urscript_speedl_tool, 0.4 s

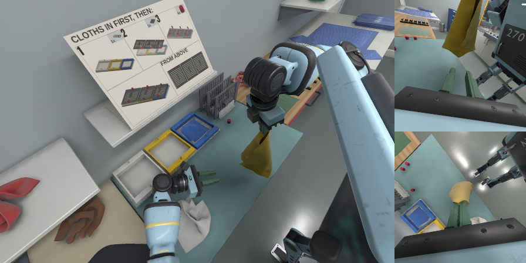R 174 441 370, 20 98 7, 36 -1 -93, 2. L 10 653 313, 91 31 28, 30 -1 -95, 25. Base. Camera 821, -7 76 65, 100 9 0

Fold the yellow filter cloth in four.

speedl(in_tool([0.000, 0.000, 0.000, 0.00, 0.00, 0.00]), a=5) # right
rq_move(255) # right
speedl(in_tool([0.000, 0.000, 0.000, 0.00, 0.00, 0.00]), a=5) # left
rq_move(198) # left
set_base([0.000, 0.000, 0.000])
